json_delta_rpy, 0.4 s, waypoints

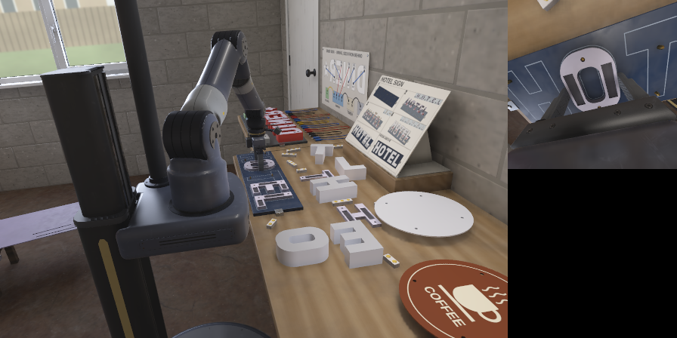R 278 517 25, 0 0 -100, 1 -100 0, 90. Base. Camera 114 -775 540, 10 92 -38, 99 -14 -7

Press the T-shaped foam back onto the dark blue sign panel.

{"arm": {"position": {"x": 0.5, "y": -0.7, "z": 4.6}, "grip": 0.94}, "base": {"forward": 0.1, "left": -0.2, "turn_left": 0.0}}
